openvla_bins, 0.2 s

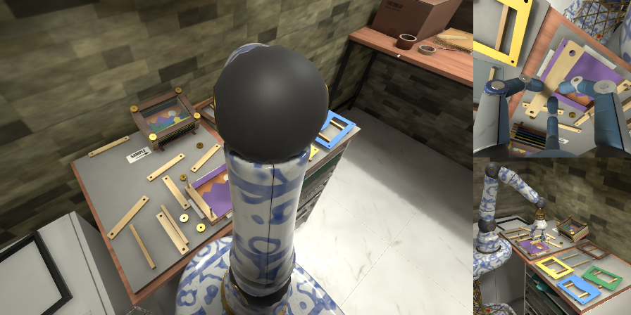R 22 9 707, 2 61 79, -78 51 -37, 24, tips 0 -23 133, 16 10 131, -15 10 131. Base. Camera 664, 0 -64 -77

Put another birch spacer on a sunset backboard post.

128 131 131 128 130 128 37 128 128 128 128 128 128 128 128 128 128 128 128
